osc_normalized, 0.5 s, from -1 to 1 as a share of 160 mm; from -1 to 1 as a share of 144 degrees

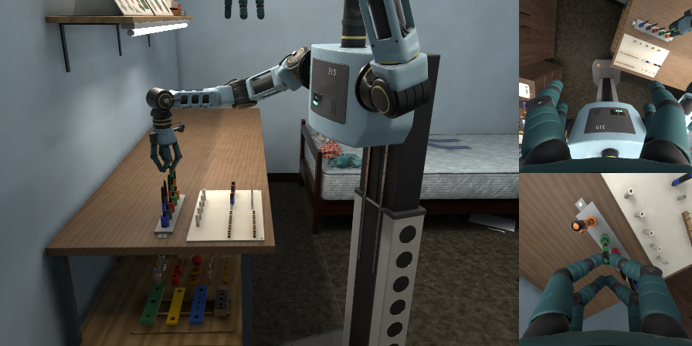R 502 -356 151, -2 0 -100, -60 80 1, 4, tips 19 -9 130, 19 11 130, -19 5 131, -19 -5 131. L 346 19 620, 0 0 -100, 0 -100 0, 112, tips 19 66 131, 19 -66 131, -19 -66 131, -19 66 131. Base. Camera 635 983 614, -30 -89 -35, -95 32 0

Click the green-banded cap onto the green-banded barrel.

[0.003, 0.002, -0.001, 0.000, 0.000, 0.000, 1.00, 0.000, 0.000, 0.000, 0.000, 0.000, 0.000, 0.000, 0.000, 0.000, 0.000, 0.000, 0.000, 0.006, 0.002, -0.002, 0.000, 0.000, 0.000, -1.00, 0.000, 0.000, 0.000, 0.000, 0.000, 0.000, 0.000, 0.000, 0.000, 0.000, 0.000, 0.000, 0.000, 0.000, 0.000]
